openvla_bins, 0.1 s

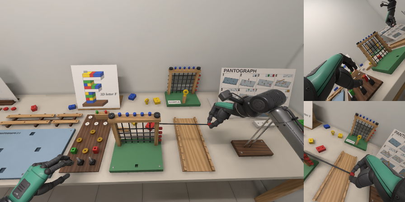R 247 94 534, -28 80 54, 5 -55 84, 2, tips 16 34 124, 17 57 125, 6 45 62, -10 43 56, -22 42 51. L -305 243 460, 34 8 94, -31 95 4, 36, tips 19 -16 126, 21 -67 126, 4 -67 125, -9 -33 68, -20 -33 62. Base. Head 0 35. Camera 1354, 0 -77 -64

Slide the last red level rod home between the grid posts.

127 128 128 128 128 128 0 128 128 128 128 128 128 128 128 128 128 128 128 128 128 128 128 128 128 128 128 128 95 128 128 128 128 128 128 128 128 128 128 128 128 128 128 128 128 128 128 128 128
